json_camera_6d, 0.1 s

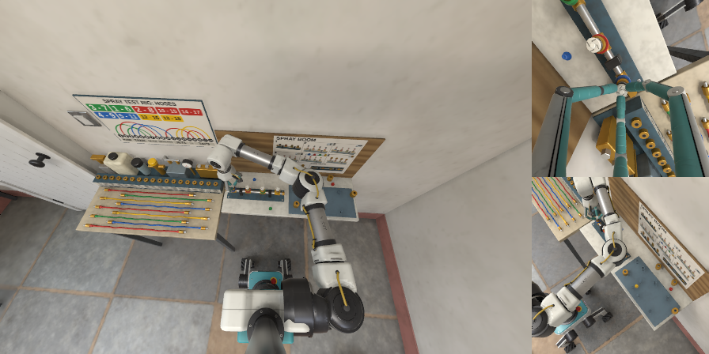R -180 44 982, 0 41 91, -90 40 -18, 14, tips 0 -12 198, 14 8 198, -10 7 199. Base. Camera 980, 0 -47 -88
{"arm": {"position": [-0.180, 0.044, 0.982], "rotation": [0.439, 0.818, -0.373, -0.899, 0.400, -0.180], "gripper": 0.014, "thumb": [0.000, -0.012, 0.198], "index": [0.014, 0.008, 0.198], "middle": [-0.010, 0.007, 0.199]}, "base": [0.000, 0.000, 0.000]}

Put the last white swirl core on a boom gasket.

{"arm": {"position": [-0.180, 0.046, 0.984], "rotation": [0.439, 0.818, -0.373, -0.899, 0.400, -0.179], "gripper": 0.000, "thumb": [0.001, 0.003, 0.193], "index": [-0.009, -0.004, 0.189], "middle": [0.010, -0.004, 0.190]}, "base": [0.000, 0.000, 0.000]}
